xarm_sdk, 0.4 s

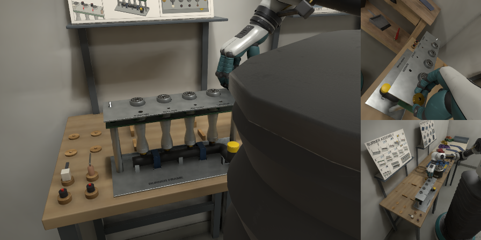R 363 -283 192, -1 -1 -100, 54 84 -1, 18, tips 14 31 123, 24 64 125, 6 64 125, -9 40 63, -21 39 57. Base. Camera 52 248 393, 62 -65 -44, -73 -68 -2
arm.set_servo_cartesian([363.1, -283.1, 191.6, -179.4, -0.1, 147.6])
arm.set_gripper_position(158)
arm.move_thumb(14.1, 31.0, 123.4)
arm.move_index(23.8, 63.6, 125.0)
arm.move_middle(5.7, 64.1, 125.0)
arm.move_ring(-9.5, 40.5, 62.9)
arm.move_little(-20.9, 39.2, 56.7)
base.move(0.0, 0.0, 0.0)

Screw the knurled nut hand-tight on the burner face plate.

arm.set_servo_cartesian([363.2, -281.6, 192.5, -180.1, 0.0, 102.0])
arm.set_gripper_position(25)
arm.move_thumb(17.0, 45.9, 119.4)
arm.move_index(22.8, 53.7, 122.0)
arm.move_middle(5.8, 53.2, 121.1)
arm.move_ring(-10.2, 40.4, 59.4)
arm.move_little(-20.7, 39.2, 54.0)
